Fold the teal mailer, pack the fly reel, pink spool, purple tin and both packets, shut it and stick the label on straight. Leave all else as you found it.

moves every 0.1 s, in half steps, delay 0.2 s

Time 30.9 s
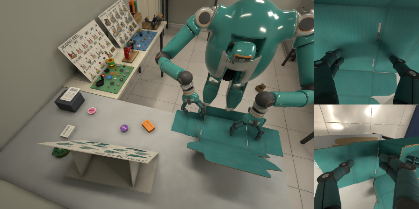C550 R551686385529593478592467478059t500461645i512537646m488538647e505649466 L610691353492598480596502471111t500564645i512436646m488437647e686647384

R527502497i500502500
hold
hold
Ri500503500 Li500522503
Ri500503500
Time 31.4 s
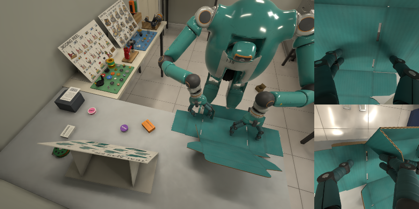C550 R559686383531594484591466476060t500461645i512537646m488539647e510650458 L610691353492598480596502471111t500564645i512437646m488437647e686647384

Ri500503501
hold
R501502497 Li500522503
hold
hold
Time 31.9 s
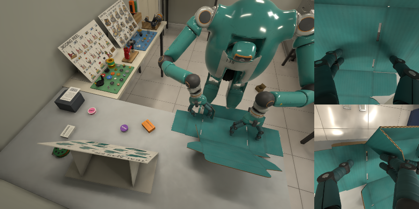C550 R559686383531594484591466476061t500461645i512539647m488539647e510650458 L610691353492598480596502471111t500564645i512437647m488437647e686647384

Lt500490502
Li500522503
R494488500i500501500
R481462506i500500499
R465446520496502501500i500500499 L504508501
R449444536487506506500 L504484499
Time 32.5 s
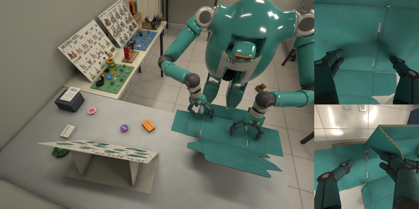C550 R558684384531594484591466476061t500461645i512539647m488539647e509649458 L610691353492598480596502471110t500564645i512437647m488437647e686647384

R436464549477510512500i500500501 L497456505500512500500
R431498559463512521500i500499500e469498633 L485436524504536505500t500505499i500499500
R427530565455516524500e487506667 L480444547508558506500t500508498i500484498
R425540566453516524500i500499500e507502683 L474462561511574509500t500508498i500481497
R425544566454516526500e522488683 L472474567513582513500
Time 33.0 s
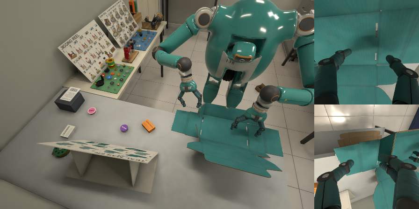C550 R542676395518590461593471476060t500461645i512538647m488539647e500645476 L608680356487598485589505455095t500558647i512455649m488437647e687644381

R432546567454516526500 L470478567513582513500i500493498
R452560563455514524500 L474486566510582509500t500501500
R480576553459514522500 L480490560505584509500i500498500
R500592538463514521500 L495510548493582504500
R508594516466514518500 L518536528473576501500
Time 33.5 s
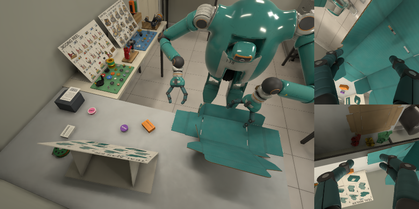C550 R525688411492567426594481473060t500461645i512538647m488539647e509645523 L601673374475596509533517407110t500564645i512438646m488437647e687640378

R505580490474510515500 L529560509465566501500
R495546453486506509500 L523574494469548502500
R485516437 L513572487481528500500
R485506448 L504562486491512499500
R488492470501500497500 L499546492498504501500
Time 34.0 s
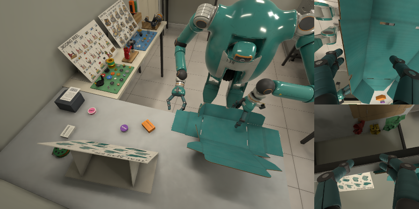C550 R525704407478546414594486469060t500461645i512538647m488539647e541661532 L605686378478598501475495403110t500564645i512437647m488437647e692639379

R492468488501498497500 L499528498e500516513
R494444494501494496500 L501520497
R497428491502492493500m500499499 L501518497t500498501i500501500
R504420486503488490500 Lt500497501
R513416483504486486500e418450481 Lt500495502
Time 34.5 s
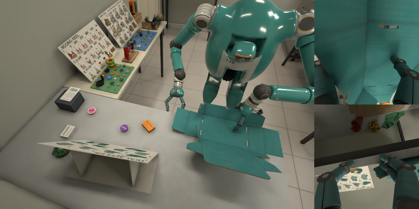C550 R522696402481547414594484471060t500461645i512538647m488538647e531661526 L605693376477597497472491404114t500567644i512436646m488437647e693642381

R525420481507484483500e420450470 Lt500493502
R538428476511482482500 Lt500492502i500501500
R549438475513480481500m500502500 Lt500490502
R557444470514480478500 Lt500489503
R564452470516480480500m500503500 Lt500489503
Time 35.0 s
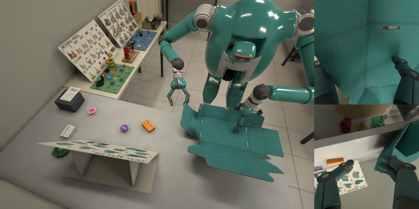C550 R529676397500554416595473483059t500461645i512538647m488536646e510648519 L605694376477597496472490404115t500569644i512437646m488437647e693643382

R568462471519482481500 Lt500488503i500501501
R574470471520486485500m500503501 Lt500487503
R577480472522490490500 Lt500486503
R581490472523494494500 Lt500486503
R581504472523496499500e527536385 Lt500485503
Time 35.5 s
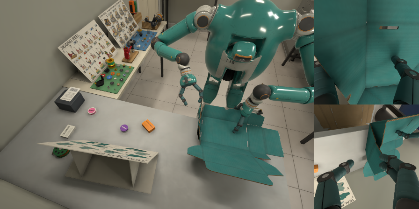C550 R547665390522565428591460491060t500461645i512538647m488538646e498641499 L605693376477597496472489404115t500568644i512437647m488437647e693643382

R574512475520498504500e536536395 Lt500484503
R561514479516500505500
R528508490 Lt500483503
R479496505497500497500
R434490518489498491500m500504500 Lt500483503
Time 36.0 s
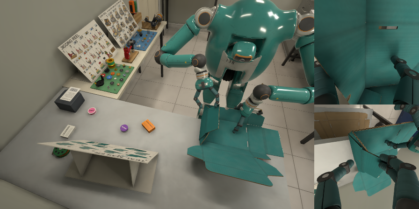C550 R566667385523577441592463487059t500461645i512538647m488536647e504649471 L605693376477597496472489405113t500567645i512437647m488437647e693643381

R407490525483496489500 Lt500482503i500502500
R394498530482496491500
R394514530485496494500e475442618 Lt500482503
R398532528488496496500
R405552526492498496500i500494499 Lt500482502
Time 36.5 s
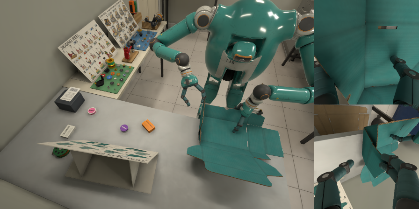C550 R546666391530568433589455493062t500461645i512543647m488537646e496639492 L604693375476597496472489405111t500566645i512438647m488437647e693642381

R419562521494498496500i500498500m500499500
R439556514
R459540510
R482518504500500500500 Li500500501
hold
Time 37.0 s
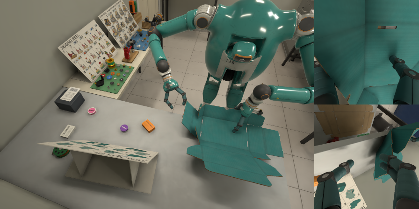C550 R525679397534563430587451498060t500461645i512538647m488539647e494629510 L604693375476597496472489405109t500564645i512438646m488437647e693642381

hold
Lt500484502
hold
Lt500485503i500502500
L504520507
L504522507
hold
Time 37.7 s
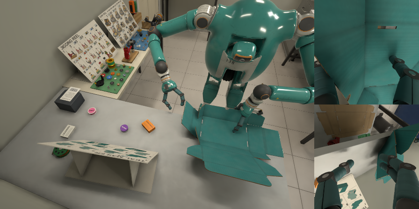C550 R524680397534563430587451498060t500461645i512538647m488539647e494629510 L604693375476597496472489405109t500563646i512436647m488437647e693642381

hold
Lt500485502
hold
R498502494t500497500i500504500m500503500 Lt500486502
R488504466507494496500t500488500i500512500m500511500 L503520508511498494500
R476504428516488490500t500480500i500520500m500519500 L500516506511494496500
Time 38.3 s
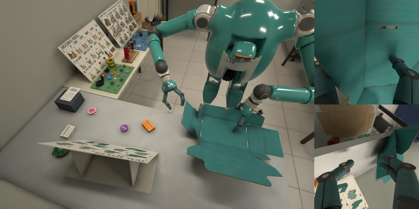C550 R524680397534563430587451498060t500461645i512538647m488539647e494629510 L605693375476597495472488405109t500563646i512437647m488437647e694643382

R465500390520486489500t500480500i500519500m500519500
R460500370520484489500
R468502386520484489500 Lt500486502
R477500413518484490500
R500484443509490490500 L504516507
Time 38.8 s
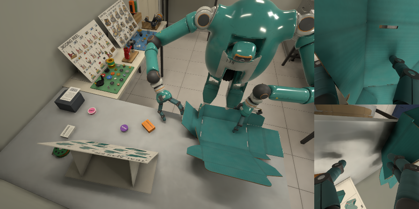C550 R517681376545568443583445500101t500440646i512558647m488558647e492634484 L604693376476597495475489404109t500563646i512437647m488437647e693643382

R525466468501496489500 Lt500487502
R538462476494496487500
R546468474488496483500
R551480470487494479500 Li500501500
R554490471486492477500 Lt500487502i500499500
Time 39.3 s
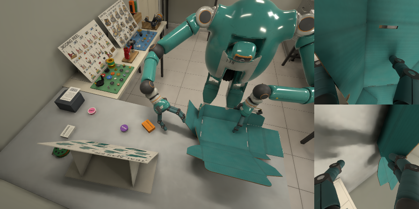C550 R520675362558566452577436505105t500438645i512560647m488560647e496635464 L604693376476597495474489404109t500563646i512437647m488437647e693643382

R557496468485492474500 Li500499500
R561506467484492472500
R562514464481492468500
R560520465480490467500 L502516506511498494500t500488502
R552526466480490465500 L494510506521482493500i500501500
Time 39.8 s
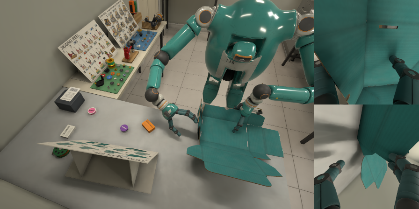C550 R535672354574544449559422519105t500438645i512560647m488560647e505644457 L604693376476597495474489404110t500563646i512437647m488437647e693643382

R544528468478490465500i500501500 L485504507532464494500
R539524478477486476500 L483504506536460494500
R537512492477480489500i500499500 L485504505535462497500
R534506501476478498500 L489506504533466497500t500489502
R530502509473480503500t500501500 L491508503534468499500
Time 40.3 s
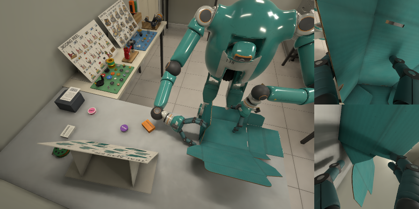C550 R549677346588509453531414541106t500438645i512562647m488560647e522650441 L601691376478597502493501400109t500563646i512437647m488437647e688644381

R523498518472486510500 L492510501530468500500
R517494526470490517500i500498500 L492512503528468501500t500489502
R513492533472492522500 L491516503522466501500t500490502
R513490533474494524500e471534563 L488518502517464501500t500492502m500501500
R513492533478496522500e469528563 L487520500515462499500t500495501m500502500
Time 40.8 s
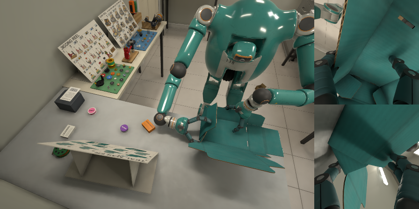C550 R556676350594502466525429566106t500437645i512562646m488560647e527647434 L597688375473596512520518404108t500562646i512437647m488436646e685645382

R512494534484498522500t500505501e472522560 L487522500514464497500t500498501
R510500524493498528500 L492522503512474498500t500500501m500503501
R507500508499498534500t500506502i500498501 Lt500501501
R507504502502498537500 L501522504t500503501
R506504500503498539500t500505501 Lt500504500m500502501
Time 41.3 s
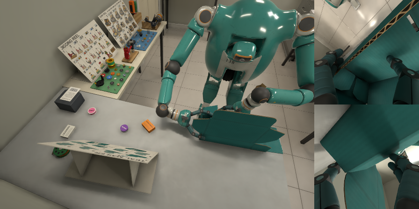C550 R559674358594517469535448578107t500436645i512561646m488560647e520653448 L593688374470595507543520412103t500557646i512437647m488436646e684648384

R504504501503498535500t500505501 Lt500505500
R503504501503500528500 Lt500506500
R503504501501500516500 Lt500506500
Ri500501500 Lt500507500
Rt500503500 Lt500508499
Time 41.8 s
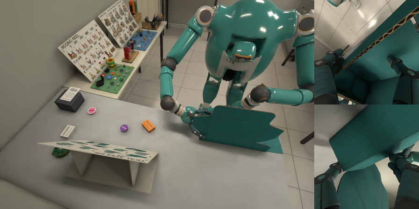C550 R561676358585545472547459578103t500439646i512559647m488560647e514648449 L593687374470595507544520413104t500559646i512437647m488438647e683648384

R500502500501502502500 Lt500509499
Lt500510498
Ri500501500 Lm500499500
R497504499501502502500t500502500i500497500m500497500 Lt500510498
R493504498501516502500t500501500i500489500m500489500 Lt500510498
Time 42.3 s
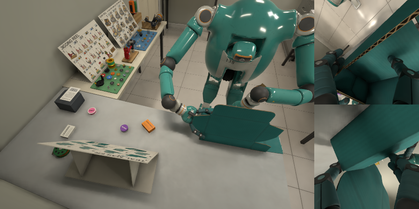C550 R561675358584547472549460578103t500439646i512560647m488560647e513648449 L593687375470595507544520413106t500560646i512437647m488438647e683648384

R487502498501532502500t500499500m500489500 Lt500510498
R481504500500540500500t500499500i500488500m500489500 L508522497511498501500
R480504498501540502500i500487500m500489500 Lt500510498
R485502501510534503500i500487500m500488500e477496539 Lt500510498
R489500504519524506500i500487501m500488500 Lm500500499
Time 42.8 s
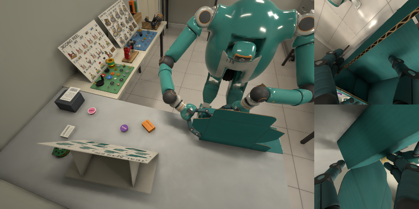C550 R558676358575548455564460565095t500439646i512553646m488548647e511651457 L593687375470595508544521413108t500562646i512437647m488437647e683648384

R493502504524520509500i500487501m500488500 Lt500510498
R497504503527518510500i500488500m500495500
R499502503526516508500i500488500m500495500
R501502502526516508500i500488500m500496500
R503504501527516510500t500505500i500497500m500499500 Lt500511498
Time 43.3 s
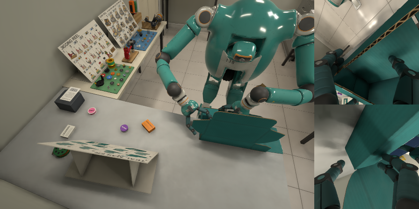C550 R556675360562561451579455542082t500438646i512542647m488534647e505647462 L593687375470595508544521413108t500562646i512437647m488437646e683648384

R503502501527518510500t500519500i500493499m500493498
R503502501526518508500t500529499i500486498m500486497 Lm500500501
R504502499526516508500t500534496i500479496m500479494
R503502497527516510500t500526496i500478496m500484496
R503500497527516510500t500521494i500478495m500492497
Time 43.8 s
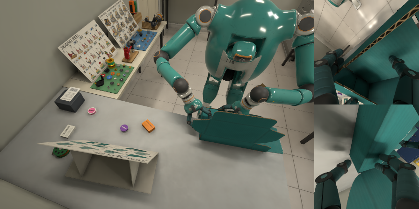C550 R556676361549576458587454518052t500460646i512535646m488523645e503641456 L593687375470595508544521413108t500562646i512437647m488437646e683648384

R504502499528516507500t500495502i500503501m500516504
R505502496528516507500i500508503m500518505
R507502496526516508500t500487504i500512503
R509502495527516510500t500495502i500509503 Lt500511498m500501500
R513508500523512518500i500506501
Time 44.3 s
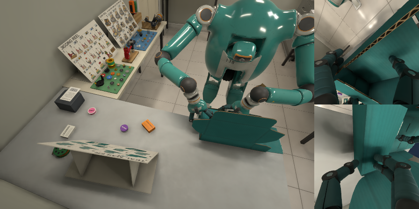C550 R557675361538588472591459494038t500472645i512527646m488526646e505636446 L593687375470595508544521413109t500563646i512437647m488436647e683648384

R516516505520506527500
R516524503514504535500 Lt500511497m500501500
R512530498511504539500i500499500 Lt500512497
R509534497511504539500i500498500
R507538496510504535500i500497500
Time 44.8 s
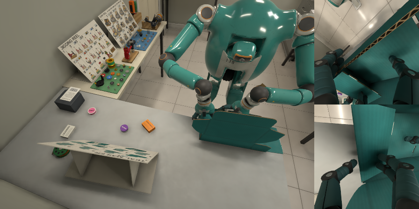C550 R559678363514598486596483480047t500469646i512535647m488530647e511632435 L593687375470595508544521413109t500563646i512437647m488437647e683648384

R504532494507504527500i500496499
R503522495504502518500i500496499 Lt500512497
R501512497501500510500
R499506498501500504500i500497500
hold
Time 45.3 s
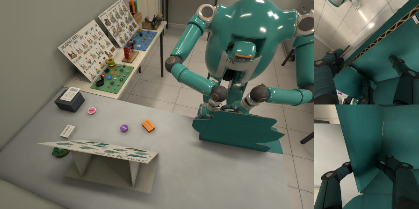C550 R560685362490599491597508477045t500469646i512531646m488530647e519630426 L593687375470595508544521413109t500563646i512437647m488437647e683648384

Lt500512497
Rt500504499i500499500m500497500 Lt500505499i500503500
R499504498501500502500t500506499i500501500m500495500 Lt500491500i500512500
R499506498501500504500t500506500m500495500 L509520495t500490500i500512500
R497506497t500503499i500497499m500497499 L506498500t500490500i500512500
R496506499t500505499i500495500m500496499 L504468507t500491501i500512500
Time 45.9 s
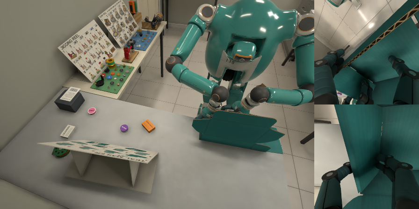C550 R560685362488599492597509477041t500471645i512531646m488529647e520630426 L593688374470595507544521413103t500560645i512444647m488436646e683648384

R494506500t500508498i500493499m500494499 L503426503i500512500
R494506502i500493499m500493499 L510402499505494503500t500495500i500512500
R494506502t500508498i500493499m500492499 L539422485505484503500t500495500i500512500
R494506502t500508498i500492499m500492498 L573456467505472503500t500495500i500511500e563492504
Rt500508498i500492499m500492498 L594486453505464503500t500494500i500505500e585504520
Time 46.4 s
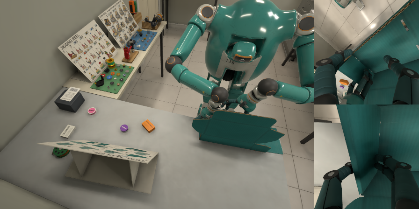C550 R559686362488599492597510477033t500476645i512527646m488525646e520630426 L595672374469594510547525415083t500549646i512461647m488437647e683643380

R497504503t500508498i500492499m500491498 L601500449503460503500t500494500i500504500e592504528
Rt500509497i500493498m500492498 L602506446503460503500t500494500
Rt500510497i500493498m500492498 L600508447503462503500t500494500
Rt500510497i500492498m500492498 L599508450503462501500t500489500
Rm500491498 L601508449503460501500t500493499i500507499m500508501
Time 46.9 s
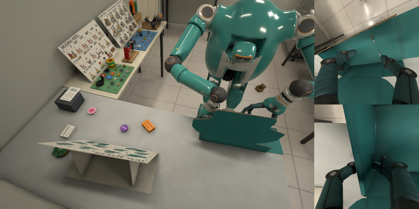C550 R558687363488599492597510477021t500482643i512520645m488519645e519631427 L621669361464593501572529437071t500541646i512469647m488437647e705642385

Rt500511497i500491498m500490498 L598508448503460503500t500499500i500501500m500502500
Rt500512496i500490497m500489497 L595508449503462503500t500497500i500499500m500510500e556494540
Rt500513496i500489497m500488497 L574506462501472502500m500510499
Rt500515495m500488496 L550504474500482500500i500498500m500511500
Rt500516494i500488496m500487495 L523502488500490500500m500512500
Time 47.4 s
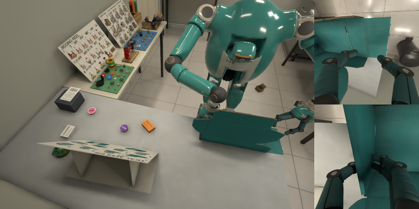C550 R558687363488599492597510477019t500483644i512519646m488518646e519631427 L646670347462592491588533466059t500533646i512471647m488444647e724639395

Rt500517493i500487495m500486495 L507502496m500512500
Lm500512500
Rt500518493i500486495m500485495 Lm500512500
R502502499t500518492i500486495m500485494 Lt500495499i500503500m500502500
Ri500485495m500484494 Lt500487497i500510498m500507499
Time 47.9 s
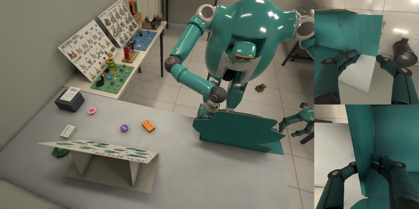C550 R558687363488599492597510477014t500485644i512517645m488516645e519631427 L651670345463592488590533472048t500531646i512470647m488462647e728639398

Rt500517492i500485494m500484493 Lt500501500i500499500m500505500
Ri500487495m500485494 Li500497500
hold
hold
hold
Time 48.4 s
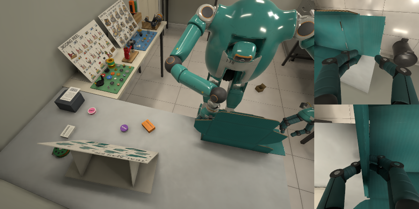C550 R558687363488599492597510477004t500490642i512512644m488511644e519631426 L651670345463592488590533472042t500529645i512472646m488470647e728639398

R502502512500506500500
R501502523500510500500
R500500525500510500500
R501500521500508500500
R502502512
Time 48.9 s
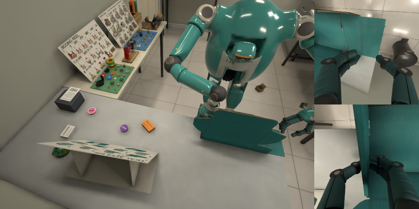C550 R558687366487599492596510472004t500490642i512512644m488511644e518631428 L651670345463592488590533472044t500531645i512470646m488470647e728639398

R501502504503502501500
hold
R500500500500500500500
hold
Rt500515493i500486494
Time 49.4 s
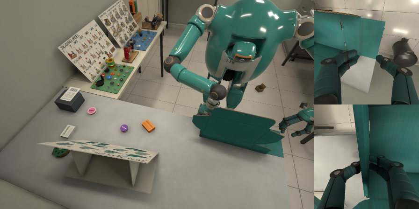C550 R558687368487599493595511469004t500490642i512512644m488511644e518632429 L651670345463592488590533472044t500531645i512470646m488470647e728639398

hold
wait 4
Rt500508497i500493497m500492497 L494510483500502500500
Rt500500499i500499500m500499500 L489518461500504500500
R498500501t500499500i500501500m500501500 L482528441500506500500
R499496503t500497500i500503500m500503500 L477532427500506500500
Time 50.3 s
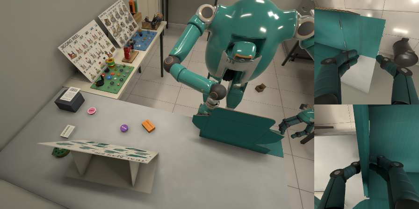C550 R558687368487599493595510470005t500490643i512512644m488511645e517632429 L650672342463592489590533471044t500531645i512470646m488470647e727639397

R497482510502500493500t500497500i500504500m500504500 L476536422500506500500
R495464516502502487500t500491500i500509500m500509500 L476534422499506498500
R491454522503502484500t500489501i500510501m500509501 L467534427499506498500
R488448521504500486500t500490502m500508501 L455530437498506501500
R489444512501500491500i500504501m500505501 L438522466
